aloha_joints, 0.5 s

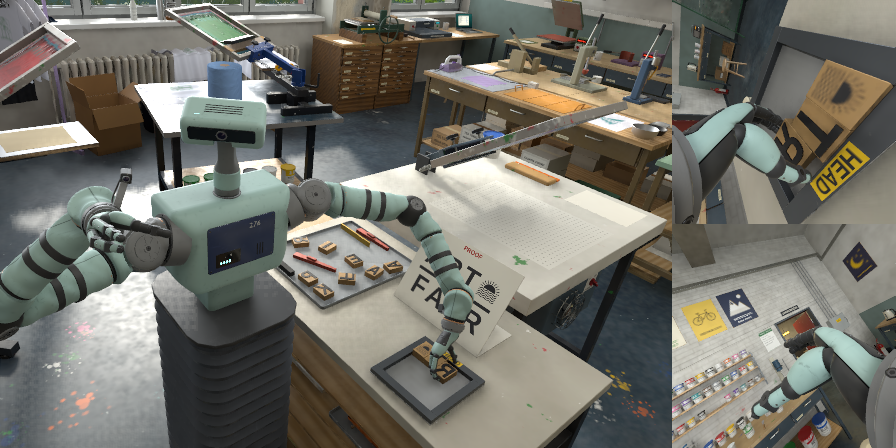R joints 30 82 29 132 66 -83 147, 396 -347 677, 88 48 3, 44 -82 35, 81, tips 13 -10 103, 18 89 104, 3 90 105. L joints 48 76 -80 77 -60 45 54, 454 432 32, 33 19 -92, -2 98 20, 68, tips 12 1 105, 17 -80 105, 4 -79 105. Torso joints 360. Base. Camera 1043 -560 1083, -65 58 -49, 63 77 9
[0.846, 1.331, -1.397, 1.345, -1.047, 0.777, 0.949, 0.84, 0.012, 0.001, 0.105, 0.017, -0.080, 0.105, 0.004, -0.079, 0.105, 0.529, 1.433, 0.514, 2.307, 1.146, -1.450, 2.571, 1.00, 0.013, -0.010, 0.103, 0.018, 0.089, 0.104, 0.003, 0.090, 0.105, 0.360, 0.000, 0.000, 0.000]

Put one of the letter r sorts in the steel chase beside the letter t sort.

[0.827, 1.331, -1.377, 1.292, -1.022, 0.823, 0.873, 0.84, 0.012, 0.001, 0.105, 0.017, -0.080, 0.105, 0.004, -0.079, 0.105, 0.529, 1.433, 0.514, 2.307, 1.146, -1.449, 2.571, 1.00, 0.013, -0.010, 0.103, 0.018, 0.089, 0.104, 0.003, 0.090, 0.105, 0.360, 0.000, 0.000, -0.001]
